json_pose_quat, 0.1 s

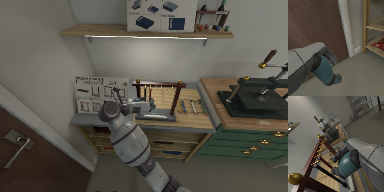R 589 -36 1061, 85 -31 -43, -38 -92 -8, 17, tips 21 39 154, 30 77 155, 6 76 154. L 216 324 365, 25 1 -97, -25 -97 -7, 40, tips 21 -27 153, 30 -88 154, 6 -88 155. Base. Camera 130 -3 1537, 72 -2 -70, -3 -100 0
{"right": {"position": [0.589, -0.036, 1.061], "rotation": [0.071, 0.826, -0.183, 0.528], "gripper": 0.017, "thumb": [0.021, 0.039, 0.154], "index": [0.030, 0.077, 0.155], "middle": [0.006, 0.076, 0.154]}, "left": {"position": [0.216, 0.324, 0.365], "rotation": [0.020, -0.983, 0.128, -0.127], "gripper": 0.040, "thumb": [0.021, -0.027, 0.153], "index": [0.030, -0.088, 0.154], "middle": [0.006, -0.088, 0.155]}, "base": [0.000, 0.000, 0.000]}

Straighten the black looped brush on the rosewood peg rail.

{"right": {"position": [0.592, -0.027, 1.052], "rotation": [0.095, 0.787, -0.166, 0.586], "index": [0.030, 0.076, 0.155]}, "left": {"position": [0.215, 0.324, 0.365], "thumb": [0.022, -0.027, 0.153], "index": [0.030, -0.088, 0.155], "middle": [0.006, -0.088, 0.154]}}
